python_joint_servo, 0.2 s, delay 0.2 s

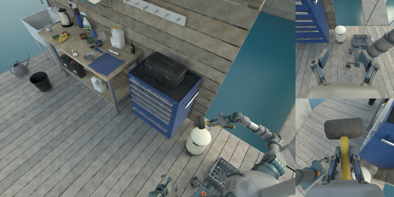R joints 16 61 -9 122 -95 58 -18, 478 -250 1067, 52 63 -58, 77 -64 0, 23. L joints -3 42 25 128 -76 97 -45, 326 264 1063, 15 -81 -57, -98 -20 1, 89. Torso joints 422. Base. Camera 221 544 2281, 50 -35 -80, -57 -82 0
right.servo_j([0.274, 1.066, -0.152, 2.122, -1.652, 1.010, -0.322])
right.gripper.move(0.023)
left.servo_j([-0.048, 0.725, 0.438, 2.243, -1.328, 1.688, -0.780])
left.gripper.move(0.089)
torso.move(0.422)
base.move(0.000, 0.000, 0.000)

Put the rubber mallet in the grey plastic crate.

right.servo_j([-0.162, 1.095, 0.072, 2.132, -1.617, 0.829, -0.500])
right.gripper.move(0.000)
left.servo_j([-0.048, 0.724, 0.439, 2.242, -1.328, 1.689, -0.780])
